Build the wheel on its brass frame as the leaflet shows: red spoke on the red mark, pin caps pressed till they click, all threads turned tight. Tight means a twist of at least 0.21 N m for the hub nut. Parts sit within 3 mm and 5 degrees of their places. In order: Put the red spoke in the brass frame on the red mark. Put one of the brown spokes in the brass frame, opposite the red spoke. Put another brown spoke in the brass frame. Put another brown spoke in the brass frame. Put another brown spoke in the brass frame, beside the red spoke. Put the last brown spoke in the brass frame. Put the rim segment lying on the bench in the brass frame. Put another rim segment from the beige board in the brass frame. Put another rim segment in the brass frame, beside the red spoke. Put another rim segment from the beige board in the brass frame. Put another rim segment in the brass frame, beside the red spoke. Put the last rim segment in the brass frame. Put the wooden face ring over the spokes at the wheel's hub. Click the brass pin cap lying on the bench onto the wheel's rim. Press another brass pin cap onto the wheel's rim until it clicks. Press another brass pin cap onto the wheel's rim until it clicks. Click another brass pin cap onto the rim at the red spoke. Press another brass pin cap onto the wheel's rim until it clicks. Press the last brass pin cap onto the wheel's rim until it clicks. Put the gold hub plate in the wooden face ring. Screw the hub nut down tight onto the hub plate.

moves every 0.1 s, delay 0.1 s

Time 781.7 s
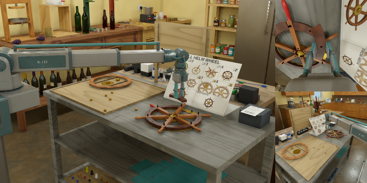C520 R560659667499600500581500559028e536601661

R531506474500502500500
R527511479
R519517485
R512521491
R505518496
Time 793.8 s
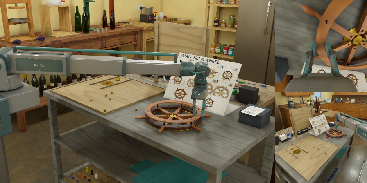C520 R577666621500600500410500543027e552608621

hold
R500501501
R500503501
R500505501
R500506500
R500507500
R500507500
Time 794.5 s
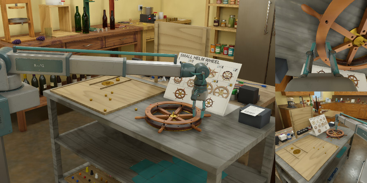C520 R577667621500600500410500543027e552609621

R500507500
R500507500
R500506500
R500506500
hold
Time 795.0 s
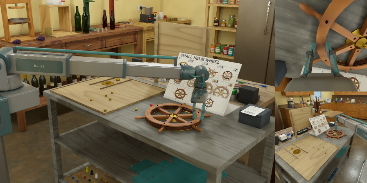C520 R577671621500600500410500543027e552612621

R500502500
hold
hold
R500501500500500500513
hold
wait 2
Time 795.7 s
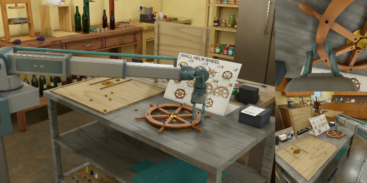C520 R577671621500600500410500543034e552613621

hold
hold
R500498500
R499490500
R497481501500500500491
R486475507
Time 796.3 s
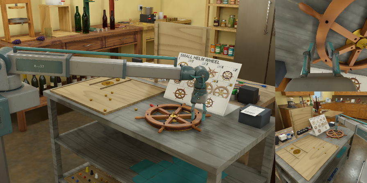C520 R577670621500600500410500543040e552610621

R473475515
R456481525
R443487532
R434494537
R430498539
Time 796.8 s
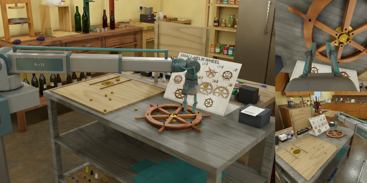C520 R564661628500600500410500543031e539604627

R429500539
R429501540
R429500540
R429500539
R431500538
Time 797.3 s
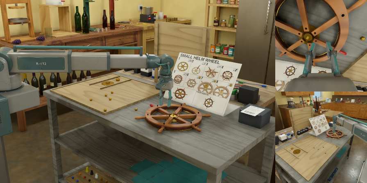C520 R530661647500600500410500543031e502603644

R436501536
R445503530
R455505525
R463508520
R470512517
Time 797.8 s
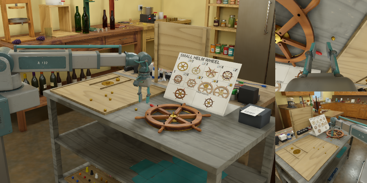C520 R505662660500600500410500543031e480604655

R478518513
R486521508
R493518504
R497512502
R499507501
